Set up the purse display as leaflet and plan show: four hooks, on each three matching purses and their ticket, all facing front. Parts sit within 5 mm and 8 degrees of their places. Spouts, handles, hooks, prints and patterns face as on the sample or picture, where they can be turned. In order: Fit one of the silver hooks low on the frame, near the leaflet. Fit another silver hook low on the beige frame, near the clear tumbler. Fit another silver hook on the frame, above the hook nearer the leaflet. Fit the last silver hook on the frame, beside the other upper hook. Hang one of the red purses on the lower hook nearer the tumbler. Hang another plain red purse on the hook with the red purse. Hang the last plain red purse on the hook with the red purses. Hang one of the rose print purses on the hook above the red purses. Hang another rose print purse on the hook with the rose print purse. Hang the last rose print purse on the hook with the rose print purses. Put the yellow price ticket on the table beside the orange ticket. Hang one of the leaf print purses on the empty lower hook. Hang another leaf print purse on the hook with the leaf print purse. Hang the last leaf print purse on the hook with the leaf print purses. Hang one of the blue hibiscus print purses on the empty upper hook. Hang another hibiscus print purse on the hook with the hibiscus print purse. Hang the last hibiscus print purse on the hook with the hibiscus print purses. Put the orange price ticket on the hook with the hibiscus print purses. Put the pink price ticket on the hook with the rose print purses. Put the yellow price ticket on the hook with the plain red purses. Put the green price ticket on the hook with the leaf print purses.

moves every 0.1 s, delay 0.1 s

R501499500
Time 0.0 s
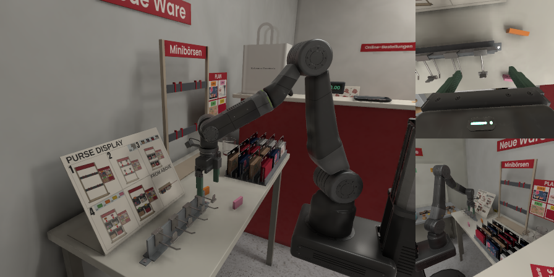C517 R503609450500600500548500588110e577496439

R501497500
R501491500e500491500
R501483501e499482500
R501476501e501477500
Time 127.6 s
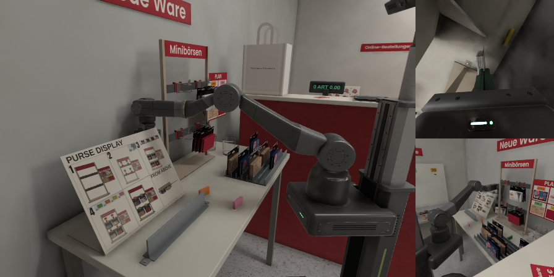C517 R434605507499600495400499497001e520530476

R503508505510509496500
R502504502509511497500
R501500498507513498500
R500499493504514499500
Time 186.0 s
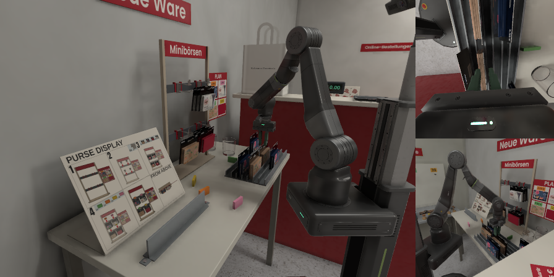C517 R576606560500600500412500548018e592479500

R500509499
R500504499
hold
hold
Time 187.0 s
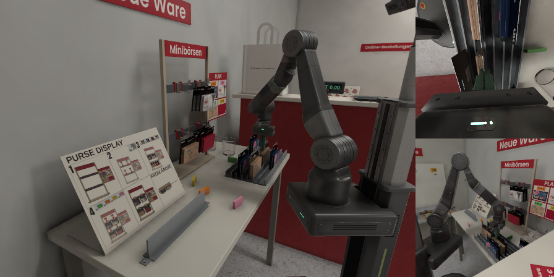C517 R576609560500600500412500548001e591480502

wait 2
R500495499
R500490499
R501482499
R501474499
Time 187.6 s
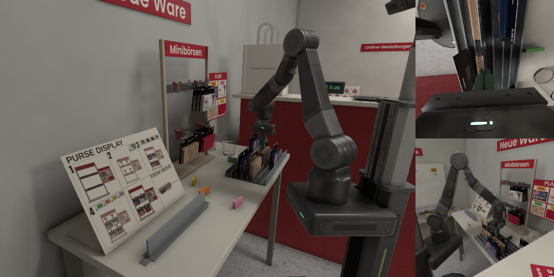C517 R576605560500600500412500548001e593479499

R500466499501500501500
R499459499501500502500
R499453499501500502500
R499450500502500503500
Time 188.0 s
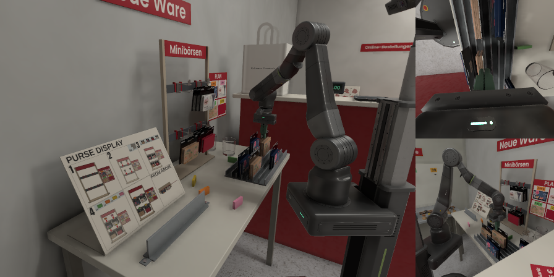C517 R576588560498600501412497548001e599474489

R493455497502500504500
R485464493502500504500
R472480486502500503500
R461493480502500503500
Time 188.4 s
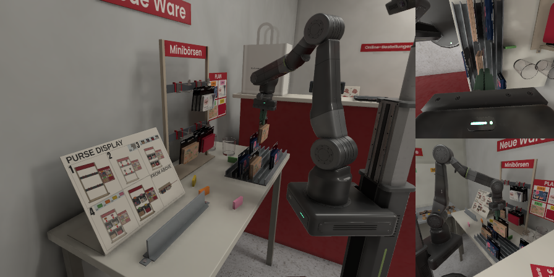C517 R569573558492600505413491548001e603470479

R454501477502500504500
R453504477502500504500
R452505476502500504500
R452505476502500504500
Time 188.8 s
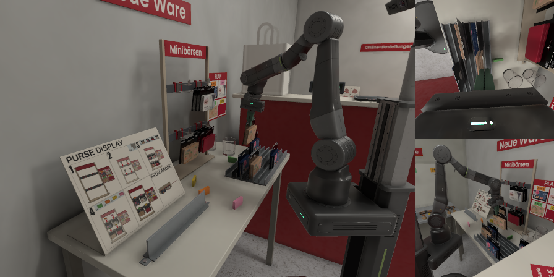C517 R548574548487599508413485547001e599470475

R452505476502500505500
R452505476502500505500
R452505476502500504500
R452506476502500504500
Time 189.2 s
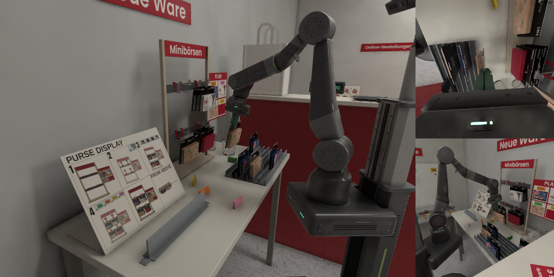C517 R527576538481598511414479547001e593471474

R452506476502500504500
R453507477502500504500
R453510477502500505500
R454511477502500505500
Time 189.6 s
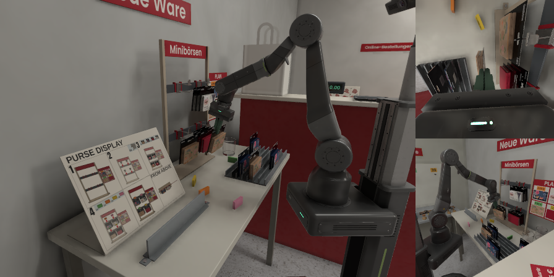C517 R506580528476596514416472546001e583474473

R455511477502500504500
R459511479502500504500
R470508485
R482504491500500502500
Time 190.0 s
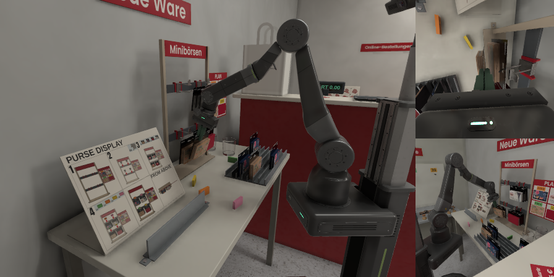C517 R488585519472594516417467545001e572478472

R492501496
hold
R501499499
hold
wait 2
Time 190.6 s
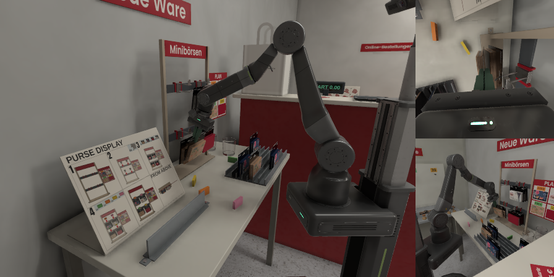C517 R486585518470594516418466545001e571479472

R502499500
R503498500
hold
hold
hold
